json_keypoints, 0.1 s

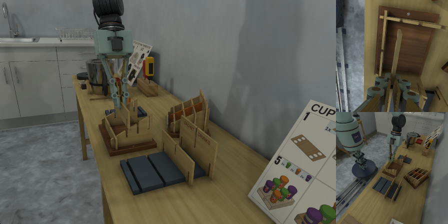R 706 -116 159, 0 -35 -94, 100 1 0, 5. Base. Camera 533 -879 440, 39 84 -38, 91 -41 4
{"arm": {"points": [705.0, -73.7, 271.3, 693.1, -116.0, 159.0, 718.0, -115.8, 159.0]}, "base": [0.0, 0.0, 0.000]}

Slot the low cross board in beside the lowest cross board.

{"arm": {"points": [706.9, -47.4, 263.0, 697.9, -87.8, 149.9, 717.9, -87.6, 150.0]}, "base": [0.0, 0.1, 0.000]}
